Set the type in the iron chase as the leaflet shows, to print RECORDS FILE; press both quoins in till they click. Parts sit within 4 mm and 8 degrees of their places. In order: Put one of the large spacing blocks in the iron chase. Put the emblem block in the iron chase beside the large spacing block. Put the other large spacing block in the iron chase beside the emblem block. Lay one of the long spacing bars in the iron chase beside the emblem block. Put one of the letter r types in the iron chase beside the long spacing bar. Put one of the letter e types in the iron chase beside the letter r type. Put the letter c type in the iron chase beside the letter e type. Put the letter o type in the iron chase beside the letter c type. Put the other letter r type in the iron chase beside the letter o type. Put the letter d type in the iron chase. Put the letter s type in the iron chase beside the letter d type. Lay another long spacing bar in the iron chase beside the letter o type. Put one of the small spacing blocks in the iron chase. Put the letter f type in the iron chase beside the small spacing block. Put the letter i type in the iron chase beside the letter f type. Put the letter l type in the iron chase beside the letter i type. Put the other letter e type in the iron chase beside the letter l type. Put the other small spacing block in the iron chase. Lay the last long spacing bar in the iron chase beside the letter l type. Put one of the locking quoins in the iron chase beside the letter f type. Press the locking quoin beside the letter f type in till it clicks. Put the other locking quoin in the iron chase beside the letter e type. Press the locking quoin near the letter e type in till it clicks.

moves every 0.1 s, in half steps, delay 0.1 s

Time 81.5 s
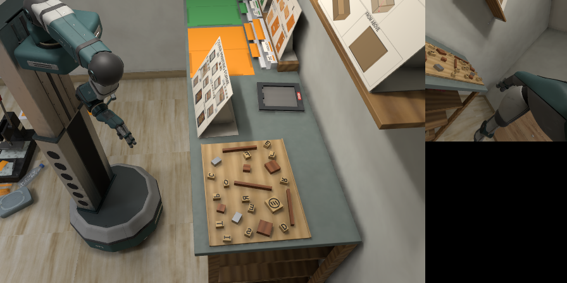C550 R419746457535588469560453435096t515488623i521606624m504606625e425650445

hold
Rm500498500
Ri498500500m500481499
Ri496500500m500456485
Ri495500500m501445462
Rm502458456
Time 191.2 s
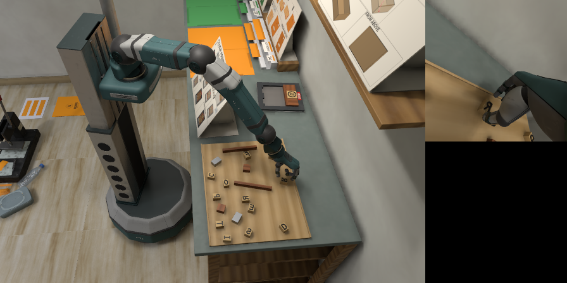C550 R578778435496599487595500469026t515519625i515575626m506544575e494667479

R499522498
R498528496
R498526496
R499516498
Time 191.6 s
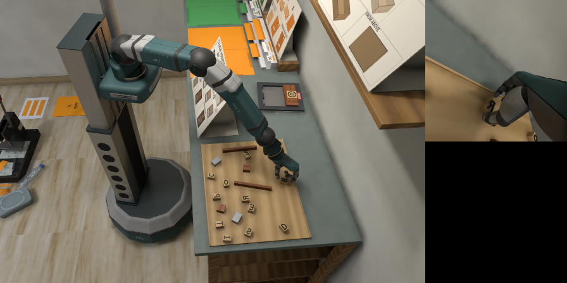C550 R578782435496599487595500469026t515519625i515575626m506544575e494670478

hold
hold
hold
Rt500506500i500494500
hold
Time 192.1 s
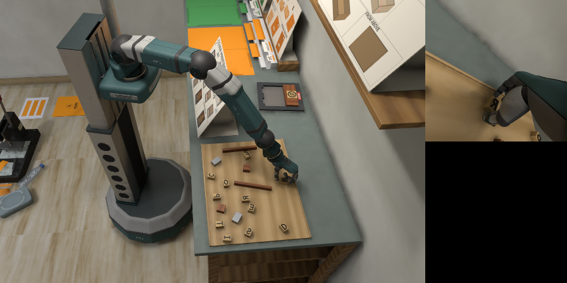C550 R578784434496599486595500469026t515519625i515575626m506544575e494672478

Rt500506500i500494500
Rt500505500i500494500
Rt500505500i500494500
Rt500502500i500498500
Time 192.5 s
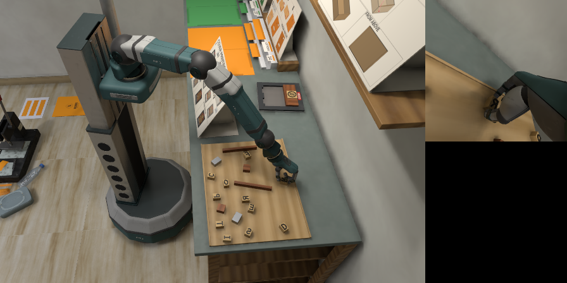C550 R578784434496599486595500469016t515525625i515568626m506544575e494672478

Rt500504499i500495499m500500499
R500500500t500506498i500494498m500500497
Rt500508498i501492498
Rm500500497
Rm500500497
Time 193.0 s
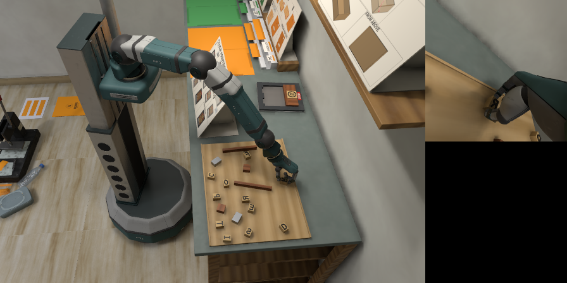C550 R578784434496599486595500469014t515526625i515567626m506544572e494672478

Rm500500497
hold
Rm500500497
hold
R499502498507510496500
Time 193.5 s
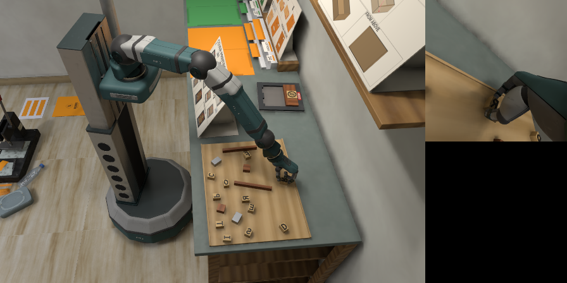C550 R578784434496599486595500469014t515526625i515567626m507544568e494672478

R500502496520530492500
R499502494527542486500
R496502493529548482500
R495502496530548480500
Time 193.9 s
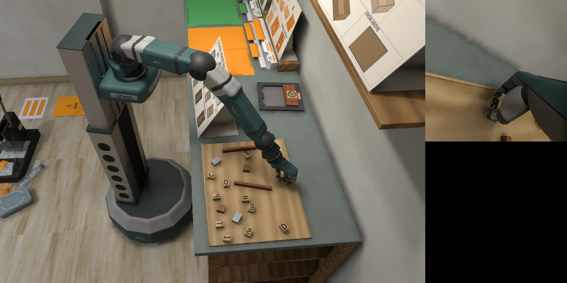C550 R578785434502600501586499448014t515526624i515567626m507544567e494672477

R494502497528548476500
R494502497519536481500
R496502497509518491500
R499492498
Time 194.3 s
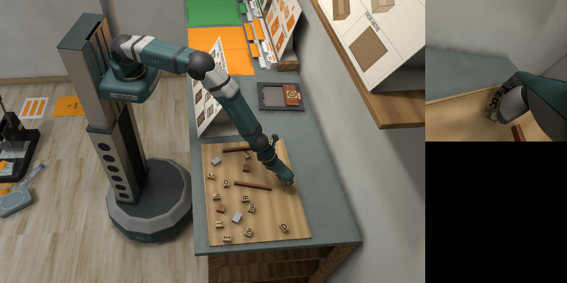C550 R577785434519597516566500425014t515526624i515567626m507544567e493671476

R500476500500500500500
R503460501496490505500
R504452503487476514500
R506462529485470515500
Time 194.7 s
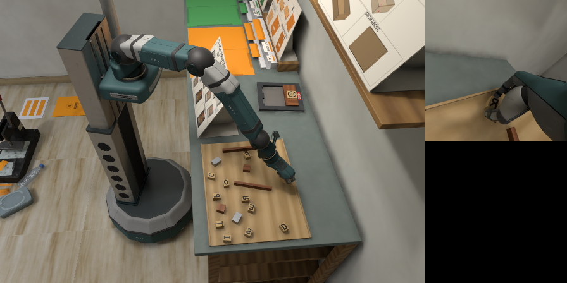C550 R577779434516598514569499428014t515526624i515567626m507544567e492667476

R509480574491474509500t502507499
R512494609497478504500
R513498620500482500500
R513498620500482500500
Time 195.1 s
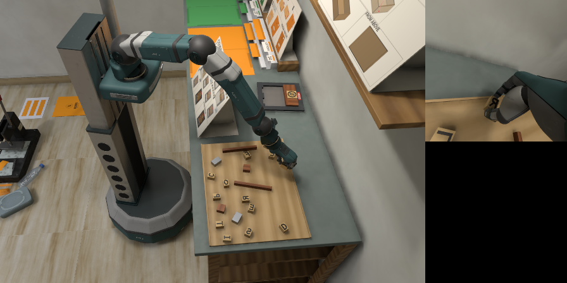C550 R579775450508599511582499442014t516526625i515567626m507544567e494660483

R513498620500480500500
R512500622501480502500
R513498624501480502500
R514498621500480500500
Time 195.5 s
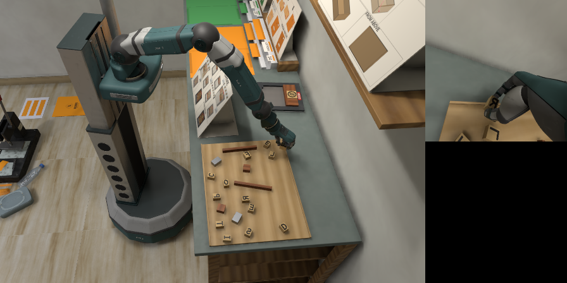C550 R581775476506599512589500455014t516526625i515567626m507544567e497655494

R514498621502480499500
R512498622502480499500
R512498622500480500500
R512498622500480500500
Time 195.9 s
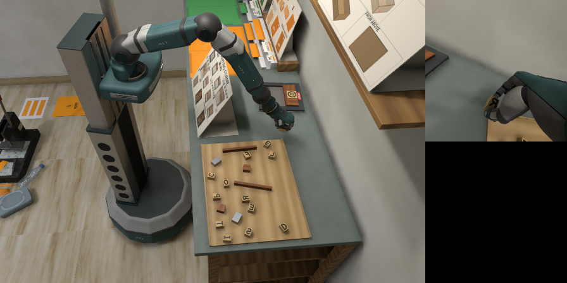C550 R584774501505599513595499469014t516526625i515567626m507544567e499653506

R512500622501480502500
R512500622501480502500
R512498622500480500500
R512498622502480499500
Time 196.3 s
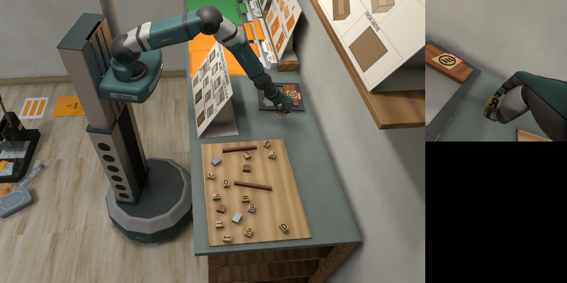C550 R586774527502599513599500484014t516526625i515567626m507544567e500654518

R512498622500480500500
R509498595500484500500
R503500548
hold
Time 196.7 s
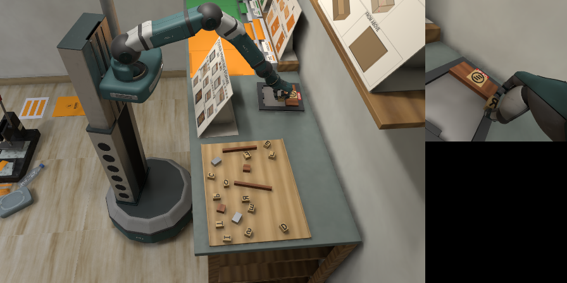C550 R588774548500599513600500496014t516526625i515567626m507544567e500657529

hold
hold
hold
R500498500t500507498
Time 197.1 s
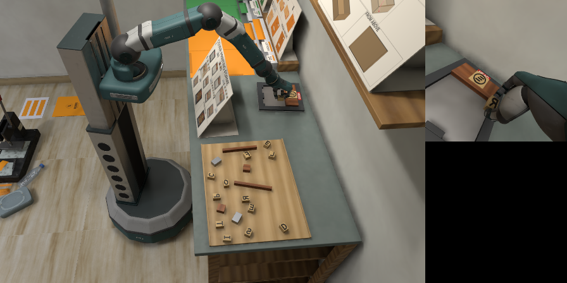C550 R588774549500599514600500496014t516526625i515567626m507544567e500657530

hold
R500500500
hold
hold
hold
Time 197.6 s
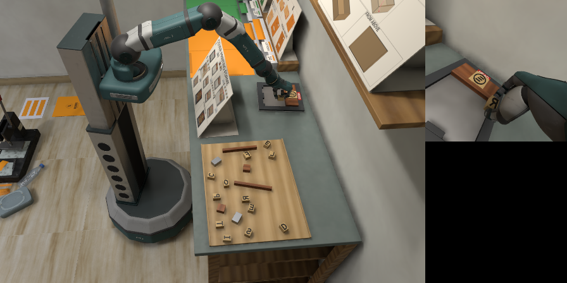C550 R588774549500599514600500496014t516526624i515567626m507544567e500657530

R499512498t500510498i501490498m500500499
R499522498499500498500t500511498i501489498m500500497
R499518498
Ri501489497m500501498
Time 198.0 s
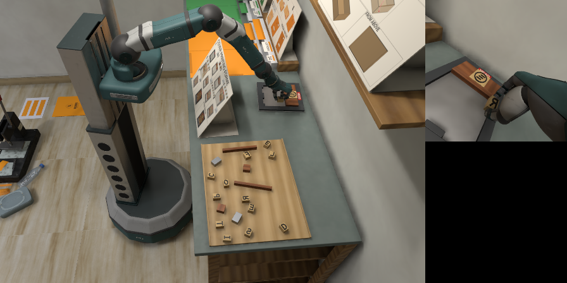C550 R588777549501599514600500497014t515526624i515567626m507544565e501659530

Ri502489497m500501499
hold
hold
R500512500
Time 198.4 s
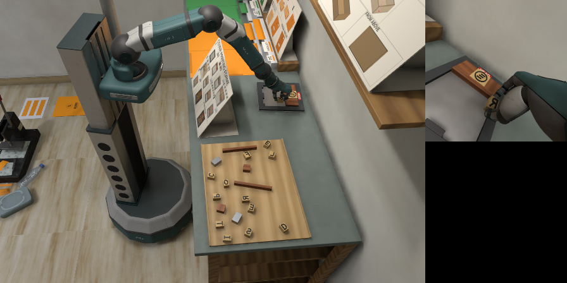C550 R588777549501599514600499497014t515526625i515566626m507545563e501659530

R498524501502500499500
R498530501
R498530501501500497500
R499522498
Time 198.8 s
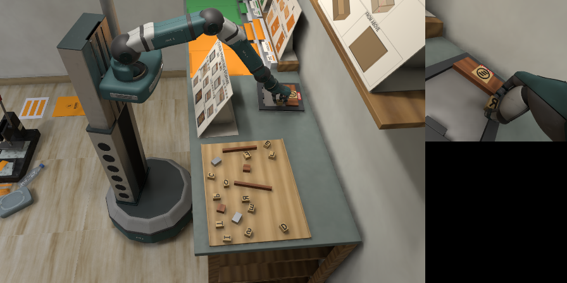C550 R588782549502599514600499496014t515526625i516566626m507545563e502663530

R498514496
R500506496
R500502496
hold
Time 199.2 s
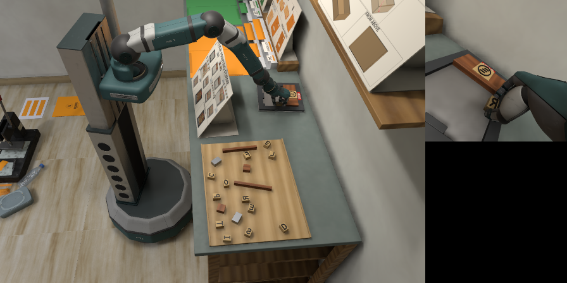C550 R588785548503599514600498496014t515526625i516566626m507545563e503665530

hold
Rt501508498i501492498m500500499
Rt500503499i500497499m500500499
Rt500499500i500501500m500500501
Rt500497500i500503500m500500501
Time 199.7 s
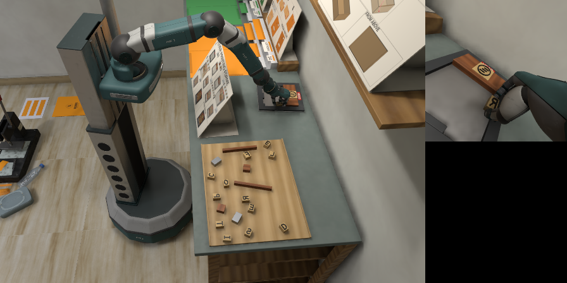C550 R588785548503599514600498496015t516526624i515567626m507545563e503665530

Rt500495500i501505500
R499500498500500500500i500505500m500499505
Rt500498500i500502500m500498507
Ri499502500m500499508
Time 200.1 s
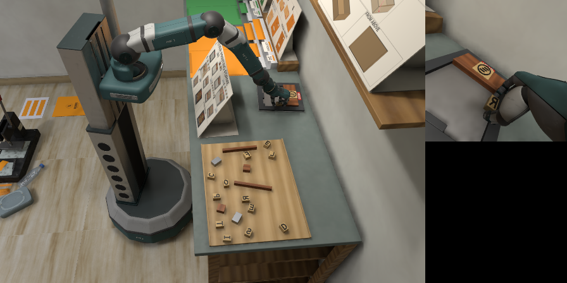C550 R587785548503599514600498496021t515521625i516571626m507544566e503665530

Rt500501500
Rm500500503
Rm500500502
hold
R500498500
R500488500501500502500
